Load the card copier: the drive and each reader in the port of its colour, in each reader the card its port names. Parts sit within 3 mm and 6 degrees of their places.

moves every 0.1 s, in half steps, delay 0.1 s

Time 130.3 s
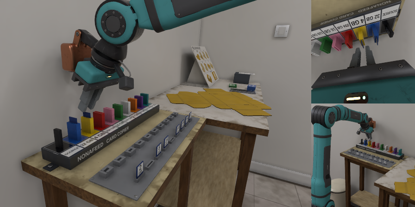C516 R457537369456587523453500412016

R564486529502548499500
R581488536502550499500
R595488542502552499500
R602488545500552500500
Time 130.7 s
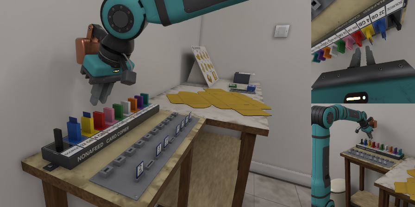C516 R466534373464587533432500426016

R605490546500552500500
R606492547500550500500
R606494547501550498500
R606496548501550498500
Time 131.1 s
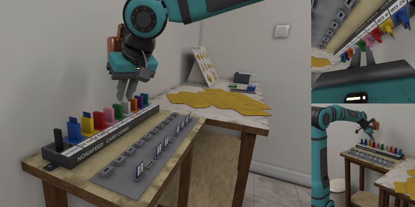C516 R482533380474587542414499449016

R606498548501552498500
R606500548501552498500
R605502547501552498500
R606510547500550498500
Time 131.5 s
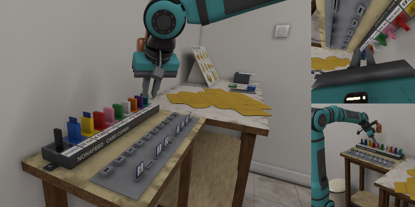C516 R499532388488587548403499476016

R606524546500550498500
R602540546500550498500
R597556543500552498500
R584562536502552498500
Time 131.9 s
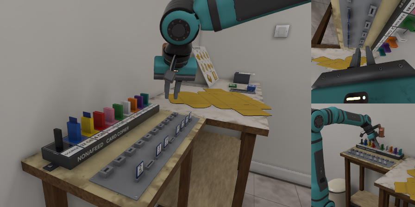C516 R516536396502587549400500504016

R566566526502552498500
R544558518502546498500
R524542510500538500500
R512524504500526500500
